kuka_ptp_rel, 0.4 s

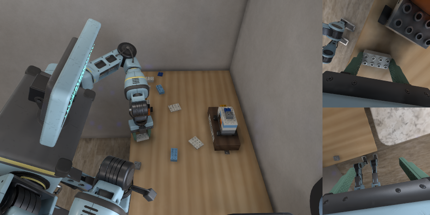R joints 150 52 -91 125 -62 98 -106, 377 -211 295, 0 0 -100, 0 -100 0, 110. L joints 116 60 -108 134 -107 76 6, 360 246 19, 0 0 -100, 94 35 0, 63. Torso joints 363. Base. Camera 502 -498 1066, -4 67 -74, 100 6 0

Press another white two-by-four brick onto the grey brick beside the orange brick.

L: PTP_REL {A1 1.84, A2 0.90, A3 1.49, A4 1.18, A5 2.69, A6 1.75, A7 -0.93}
L: GRIP(52.7)
